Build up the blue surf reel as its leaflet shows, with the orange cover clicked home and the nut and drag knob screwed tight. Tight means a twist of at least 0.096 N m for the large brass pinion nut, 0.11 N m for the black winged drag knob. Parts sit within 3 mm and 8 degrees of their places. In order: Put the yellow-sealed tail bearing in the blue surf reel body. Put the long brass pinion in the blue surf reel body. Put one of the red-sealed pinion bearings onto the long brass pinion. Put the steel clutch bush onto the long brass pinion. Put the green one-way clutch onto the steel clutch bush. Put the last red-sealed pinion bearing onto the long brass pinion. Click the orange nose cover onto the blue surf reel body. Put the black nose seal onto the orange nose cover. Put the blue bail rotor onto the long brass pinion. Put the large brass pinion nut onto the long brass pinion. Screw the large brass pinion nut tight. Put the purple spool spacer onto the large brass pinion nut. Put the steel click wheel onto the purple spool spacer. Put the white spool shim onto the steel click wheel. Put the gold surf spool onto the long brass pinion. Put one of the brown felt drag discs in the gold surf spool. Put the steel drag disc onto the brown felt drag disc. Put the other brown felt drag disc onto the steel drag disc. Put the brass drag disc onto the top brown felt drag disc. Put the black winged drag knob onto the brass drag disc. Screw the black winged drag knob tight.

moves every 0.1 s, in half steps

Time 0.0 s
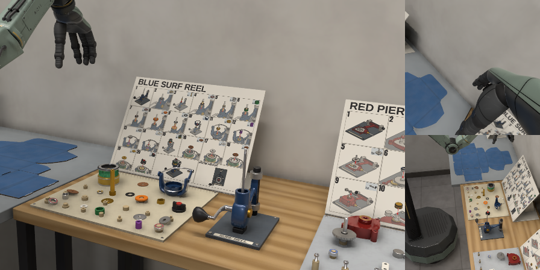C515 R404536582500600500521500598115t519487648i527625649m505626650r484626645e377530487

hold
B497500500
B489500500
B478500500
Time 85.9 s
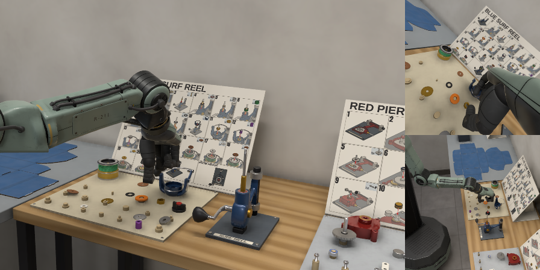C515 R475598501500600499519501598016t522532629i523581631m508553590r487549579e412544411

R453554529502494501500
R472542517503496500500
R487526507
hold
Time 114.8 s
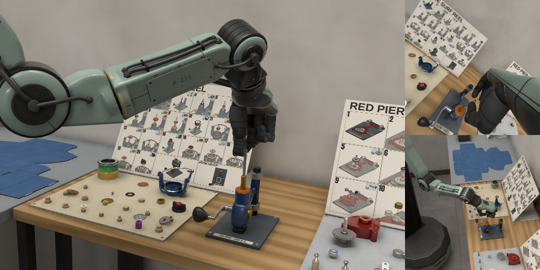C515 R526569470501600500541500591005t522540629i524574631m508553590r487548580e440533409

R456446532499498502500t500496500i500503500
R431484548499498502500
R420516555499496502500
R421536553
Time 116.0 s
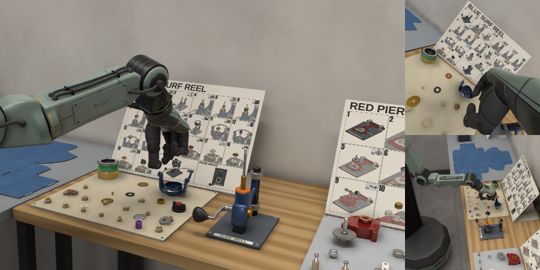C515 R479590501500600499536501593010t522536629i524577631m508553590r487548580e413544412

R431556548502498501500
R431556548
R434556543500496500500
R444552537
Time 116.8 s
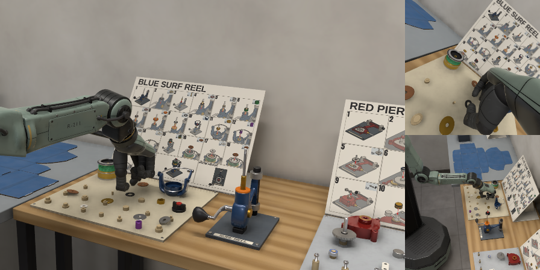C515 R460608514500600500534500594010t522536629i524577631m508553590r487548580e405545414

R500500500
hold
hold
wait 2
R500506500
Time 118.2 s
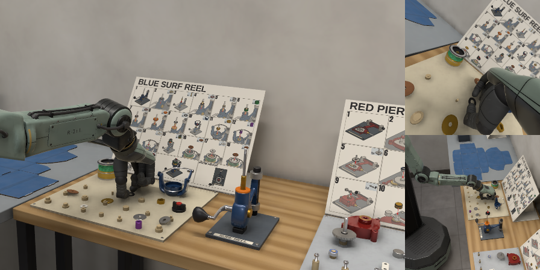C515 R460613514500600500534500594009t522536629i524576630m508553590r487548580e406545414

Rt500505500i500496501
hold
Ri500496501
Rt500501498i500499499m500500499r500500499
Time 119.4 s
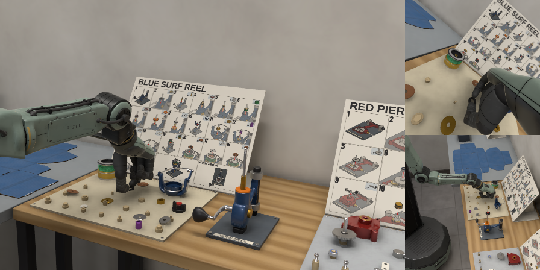C515 R460608514500600500534500594007t523537629i524574631m508552581r487549573e405545413

R502482501m500500501
Rt500502499
hold
hold
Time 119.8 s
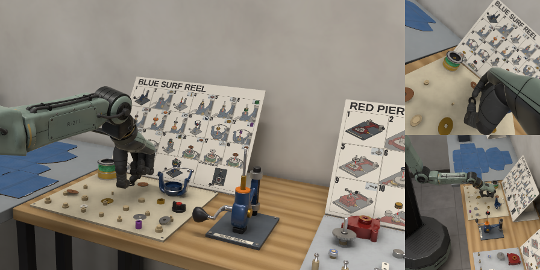C515 R460606514500600500534500594007t522537629i524574631m508552582r487549572e405545414

R509486492
R519470485
R537454475
R551440466500502503500
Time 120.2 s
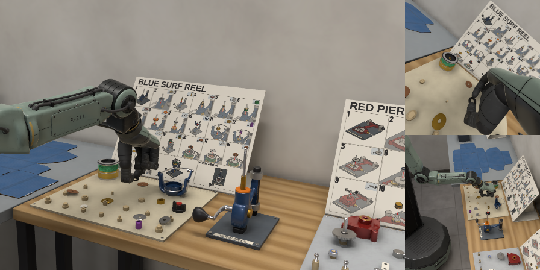C515 R464600511500600500534500594007t522537629i524574631m508552582r487549572e406545413

R562432459
R566434453499502502500
R570438451499504502500t500503499i500497498
R573440450i501496498m500500499
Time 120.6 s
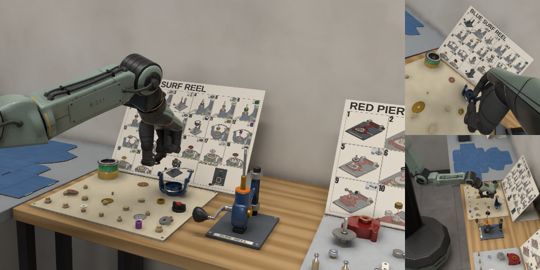C515 R479586501499600501536500593007t522537629i524574631m508552582r487549572e412544412

R575440449500502503500r500501499
R573442448t500504498m500501498r500501498
R573440450499504502500m500501498
R573440450m500501498r500501498
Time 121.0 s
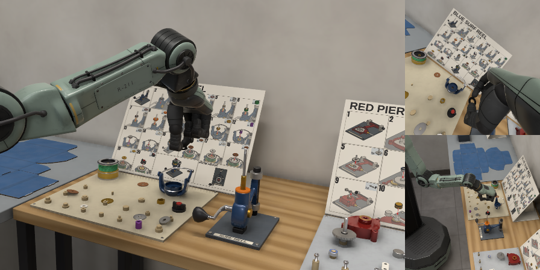C515 R495572490498600502538499593007t522537629i524574630m508553580r487550571e422541412

R575444449499502502500m500500498
R576450447500502503500t500504499m500500499
R580460445t500503499r500499501
R581470444500504500500t500504499m500500501
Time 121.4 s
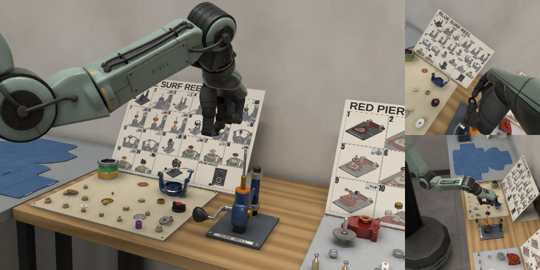C515 R512561479496600502539500592007t522537629i524574630m508553578r487551570e435535412

R572482449
R556494460m500500499r500500499
R537498475m500500499
R521500486r500501499
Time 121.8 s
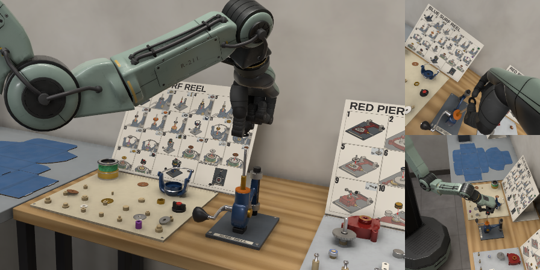C515 R525559470496600502540500591007t522537629i524574630m508553578r487550570e444530410

R506500495500502500500
R501500498t500503499i500498499m500500501r500500501
R500500500500500500500m500499502r500499502
Rm500499503r500499503
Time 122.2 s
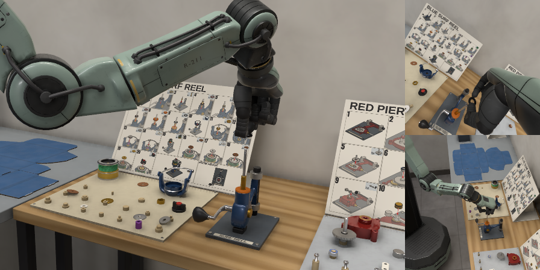C515 R526559469496600502541500591007t522537629i524574630m508553579r487550570e445530410

hold
hold
hold
R500510500
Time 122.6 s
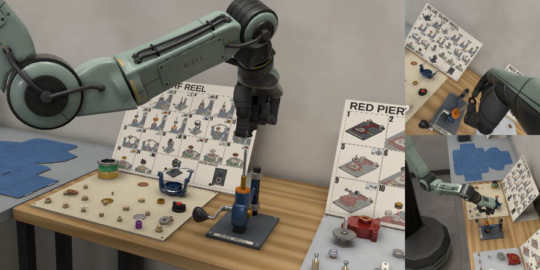C515 R526559469496600502541500591007t522537629i524574630m508552581r487550572e445530410

R500520500
R500526500
R500524500
R500518500
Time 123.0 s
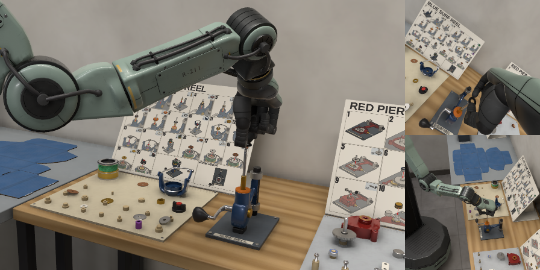C515 R526564469496600502541500591007t522537629i524574630m508552581r487550572e444530409

R500514500
R500514500
R500516500
R500524500
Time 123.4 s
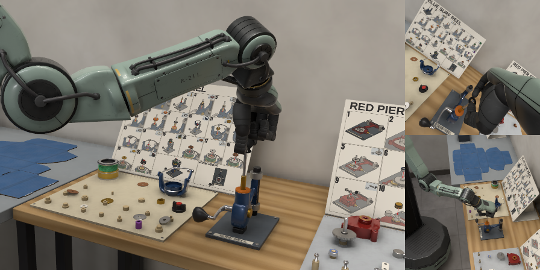C515 R526567469496600502541500591007t522537629i524574630m508552581r487550572e443531409

R500534500
R500542500
R500546500
R500540500
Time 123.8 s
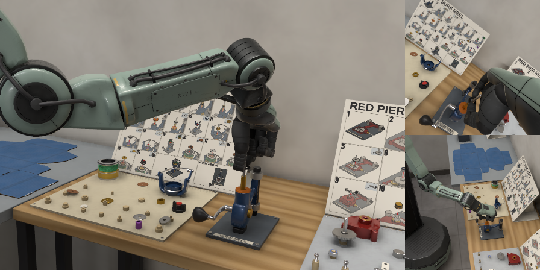C515 R526578469495600502541500591007t522537629i524574630m508552581r487550572e442532408

R500526500
R500512500
R498504499
hold
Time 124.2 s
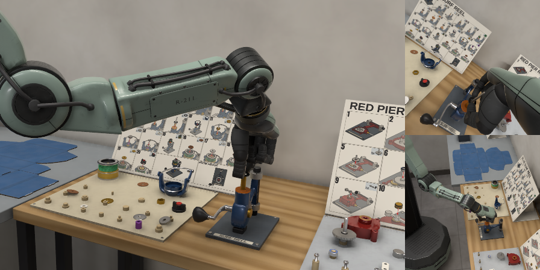C515 R526580469496600502541500591007t522537629i524574630m508552581r487550572e441532408

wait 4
R500500500
R500502500
R500506500
R500510500
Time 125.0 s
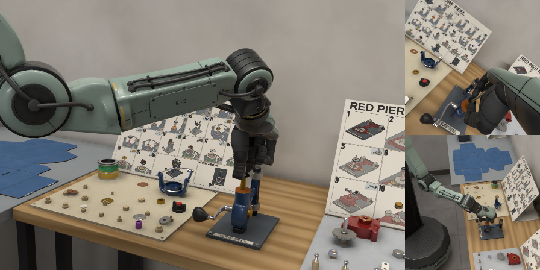C515 R526581469496600502541500591007t522537629i524574630m508552581r487550572e441532408

R500514500
R500518500
R500522500
R500522500
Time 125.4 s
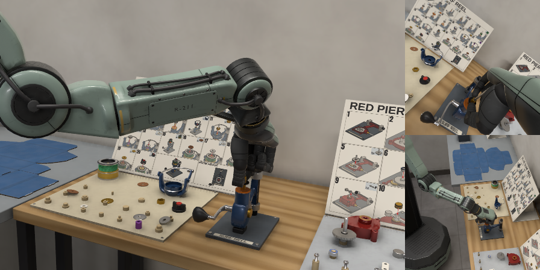C515 R527585469496600502541500591007t522537629i524574630m508552581r487550572e441533408

R500518500
R498512499
R500506500
hold
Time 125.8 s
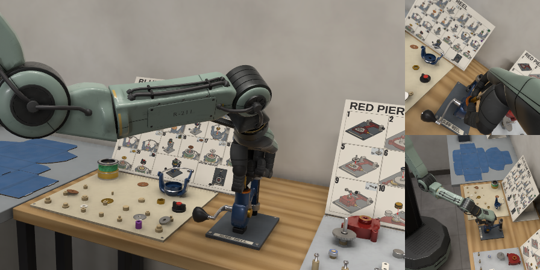C515 R527588469496600502541500591007t522537629i524574630m508552581r487550572e441533408

hold
Rt500502499m500500501
Rt500501500i500499500
Rt500499500i500501500m500500499
Rm500500499
Rt500498500i500502500
Ri500502500m500500503r500499503
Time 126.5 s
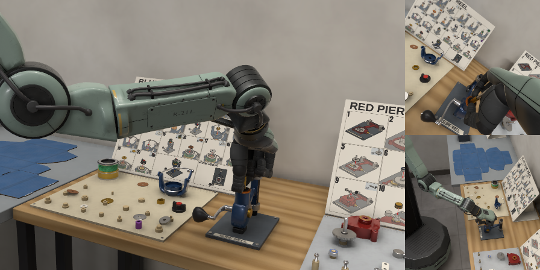C515 R526588469496600502541500591008t522537629i524575630m508552581r487550572e441533408

R500496500m500500506r500499505
R500482500t500500499m500500507r500499505
R500464500r500499504
R500440500m500500503
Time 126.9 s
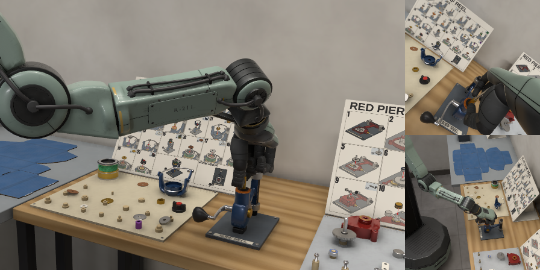C515 R526584469496600502541499591009t522536629i524577630m508552588r487548578e441533408

R499418502
R498406503500502500500r500500501
R494408508499508502500t500498500i499502500
R481440521500520503500t500495501i499505500
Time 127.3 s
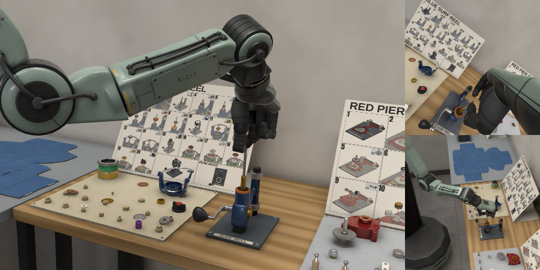C515 R526564470496600503544499590010t522536628i524577631m508552589r487548579e442531409

R472474534503530502500t500491500i499509500
R468496538505534504500t500490500i499510500
R470500540506534502500t499489504i498511504
R468506538504534501500t496489511i498510509
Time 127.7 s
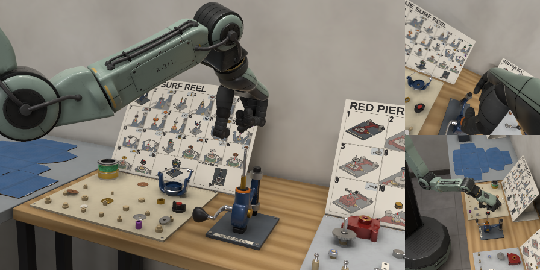C515 R519561478496600507565497576027t522524629i522588632m508552589r487548580e434535412

R469512537504536501500t496489515i498507513
R469516537504536501500t499491514i499507514
R468522538503534502500t501491509i499511510
R468522538503534502500t503489505i500508505
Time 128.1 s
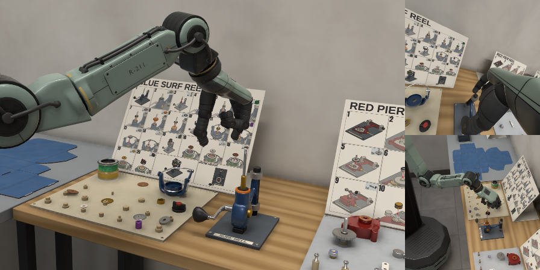C515 R512564486497599511583497556046t519511647i520601649m508552589r487548580e425539414

R468524538504534501500t503488502i500512501
R468524538504534501500t503489501i500511501
R468524538504534501500t501492500i500509500
R471522538503536500500t497496500
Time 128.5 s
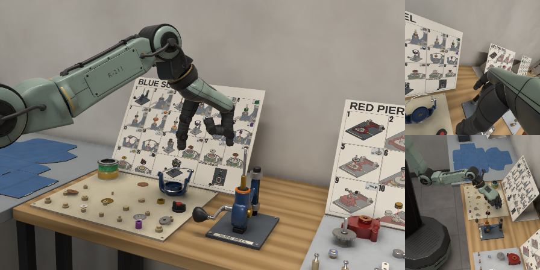C515 R505570495499599515595496531067t523498649i519616650m508552589r487548580e418541417

R469524537503536502500
R468524538503534502500
R468524538504534501500
R468524538504534501500
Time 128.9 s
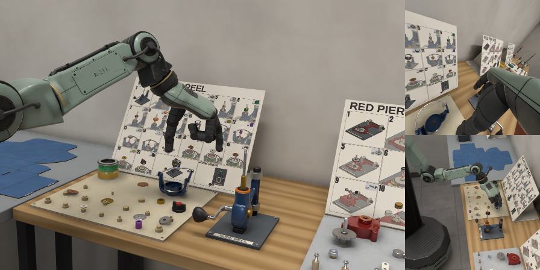C515 R499574503502599517600497508069t520496649i520616650m508552589r487548580e415540422

R468524538503534502500
R468524538503536502500
R469524537504536501500
R470524535504532501500
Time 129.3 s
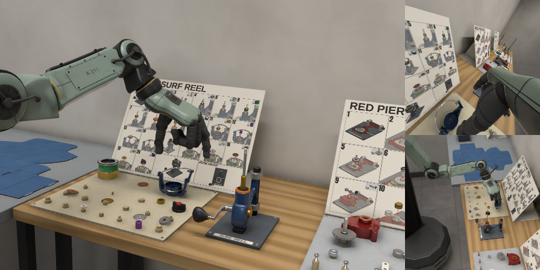C515 R491581512506598519597498477069t519496649i520616650m508552589r487548580e413537431

R473524535503530502500
R481526525502522501500
R489524514502512501500
R494516505
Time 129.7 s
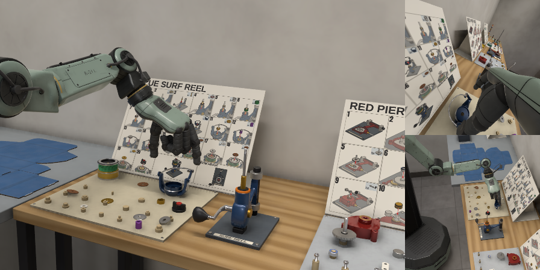C515 R487586518509598520592500461069t519496649i520616650m508552589r487548580e413533438

hold
R500500497500500500500
hold
hold
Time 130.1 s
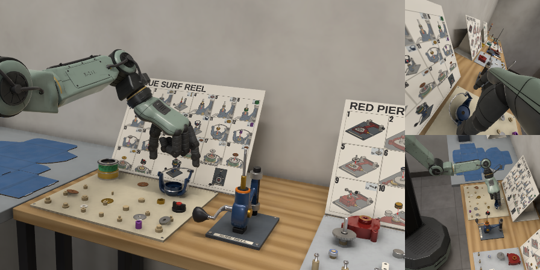C515 R487587518509598520592500460069t519496649i520616650m508552589r487548580e413533438

hold
hold
R500512500500502500500
R500528500
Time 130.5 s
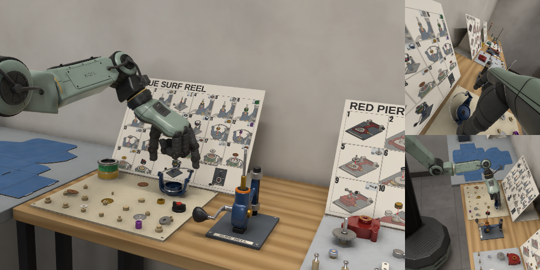C515 R487589518509598520591500459069t519496649i520616650m508552589r487548580e413533438

R500540500
R500548500
R500550500
R498544499
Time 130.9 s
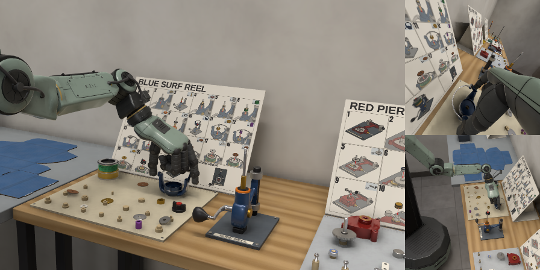C515 R487600518509598520591500459069t519496649i520616650m508552589r487548580e413533439

R498532499
R500522500
R500510500
hold
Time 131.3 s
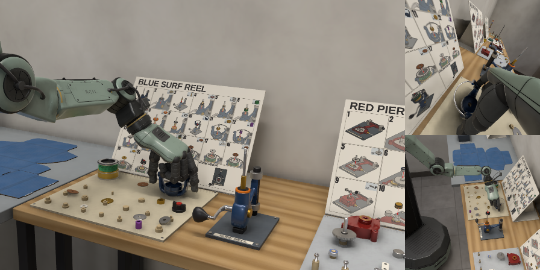C515 R487604518509598520591500459069t519496649i520616650m508552589r487548580e414532440

Rt500501500i500498500
Rt500504500i500494500
hold
Rt500504500i500495500
Rt500504500i500495500
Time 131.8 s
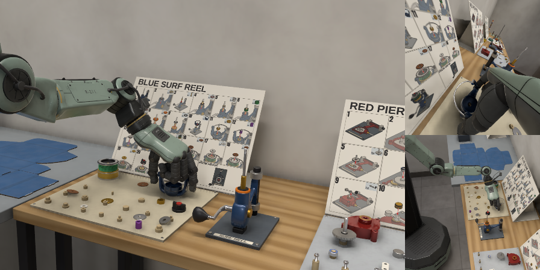C515 R487604518509598520591500459061t520500649i520610650m508552589r487548580e414532439

Ri500494500
Rt500503500i500495500
Rt500503500i500494499
Rt500503500i500494496
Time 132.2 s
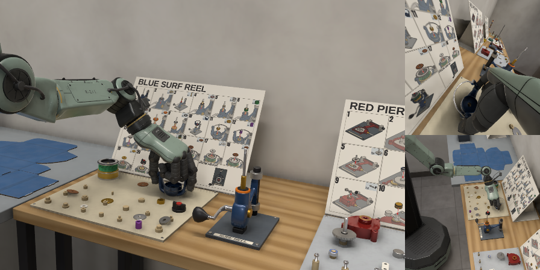C515 R487604518509598520591500459055t520504649i520604650m508552589r487548580e414532439

Rt500501500i500498500
Rt500506500i500494501m500500498r500501498
Rt500512500i501489502m500500496r500500496
Rt500512501i501487501
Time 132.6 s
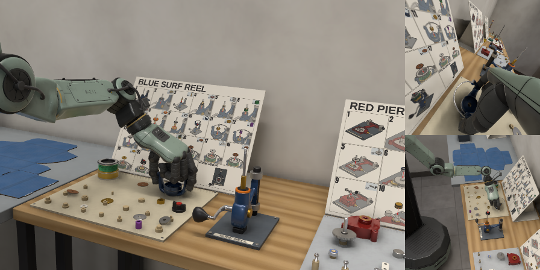C515 R487604518509598520591500459053t520505649i519603649m508552588r487549579e414532439

R500496500t500513500i501485498m500500496r500500496
R500492500i501485498m500500496r500500497
R500486500m500500496r500500497
R500480500t501513500m500500496r500501497
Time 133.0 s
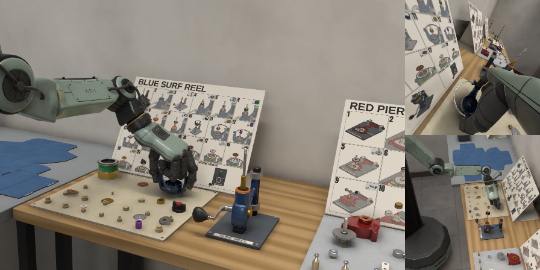C515 R487602518509598520591500459051t519507649i519602649m508552582r487548573e413532439

R500474500
R500472500m500500496r500501497
R500476500
R500482500m500501497r500501497
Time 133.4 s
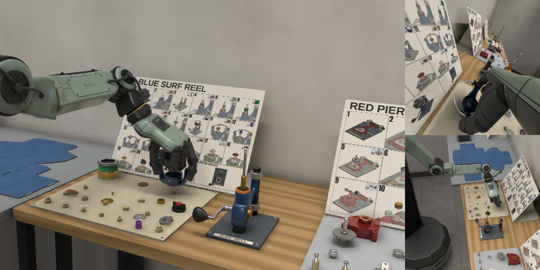C515 R487596518509598520591500459051t520507649i519602649m508552578r487550570e413533438

R500490500
hold
Rt500512500m500501499r499501499
hold
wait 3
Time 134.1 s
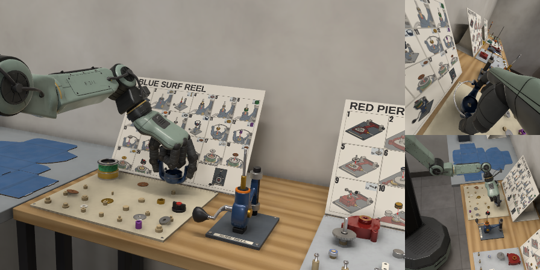C515 R487595518509598520591500459052t520507649i519601649m508554576r486551567e413533438

R507486490
R515470481
R526452467
R535436454
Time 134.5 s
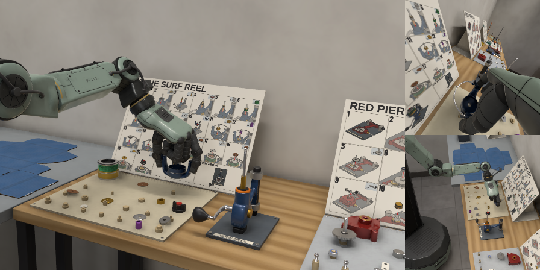C515 R489591515509598520591500459052t520507649i519601649m508554575r486551567e414534435

R541430446
R545430441
R547430438
R549430439
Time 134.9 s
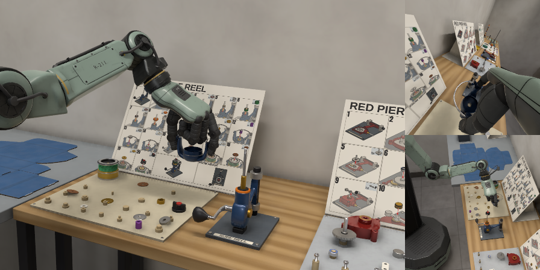C515 R500573501509597521591500459052t520507649i519601649m508554575r486551567e417537429

R549430439
R549432439
R551436436
R555444431498500499500
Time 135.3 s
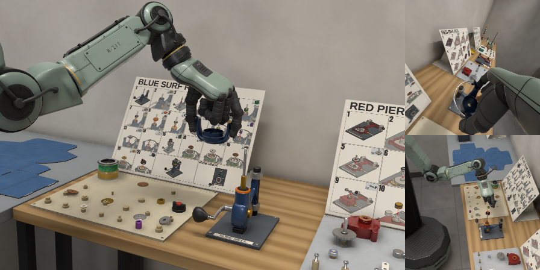C515 R511558487509597520591500459052t520507649i519601649m508554575r486551567e422536426

R558464428
R559482427
R547498438
R534506456
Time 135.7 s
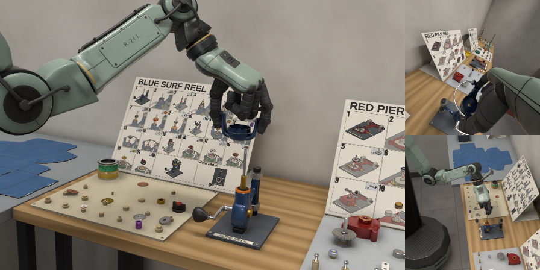C515 R524553472509598520592500460052t520507649i519601649m508554575r486551567e428536421

R518510476
R506508492
R500506497
hold
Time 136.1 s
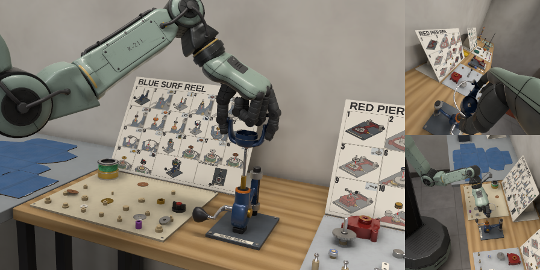C515 R526555469509598520592500460052t520507649i519601649m508554575r486551567e429536419

hold
hold
hold
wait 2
R500500503
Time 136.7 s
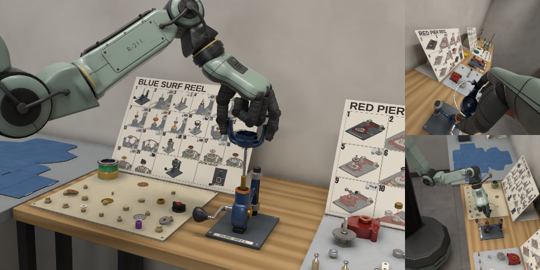C515 R526555469509598520591500460052t520507649i519601649m508554575r486551567e428536419

R500502503498500499500
R499506502
R500510500
R500512500
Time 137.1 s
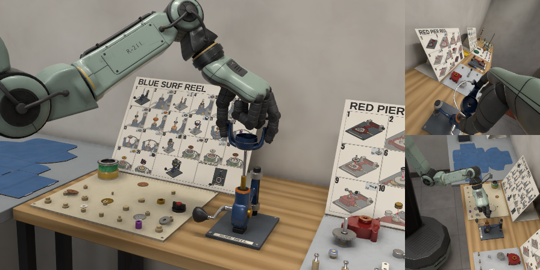C515 R526557469510598519591499459052t520507649i519601649m508554575r486551567e428536419

R500516500
R500526500
R498534499500502500500
R498542499
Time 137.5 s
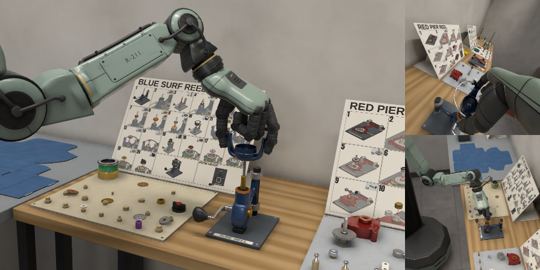C515 R526562469510598519591499459052t520507649i519601649m508554575r486551567e427537418

R500544500500502500500
R500536500
R500524500
R498512499500502500500
